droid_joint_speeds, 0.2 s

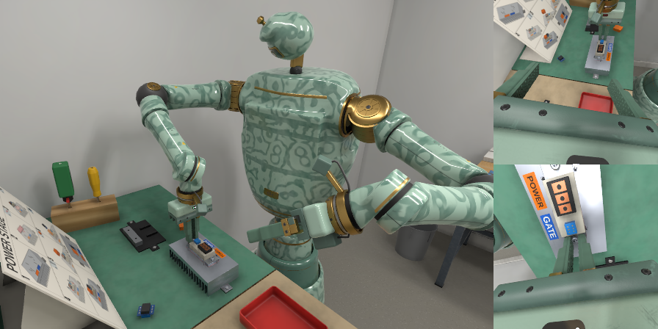R joints 102 18 -120 101 -110 72 -21, 435 -66 75, 0 0 -100, 99 -12 0, 10. L joints 51 66 -38 105 -82 75 -97, 482 235 265, 20 -82 -54, -94 -1 -33, 110. Torso joints 330. Base. Camera 853 474 572, -71 -59 -38, -65 76 4

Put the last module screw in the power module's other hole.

[-0.05, -0.01, -0.02, -0.04, -0.03, -0.03, 0.01, 0.94, 0.00, 0.00, 0.00, 0.00, 0.00, 0.00, 0.00, 0.00, 0.000, 0.000, 0.000, 0.00]
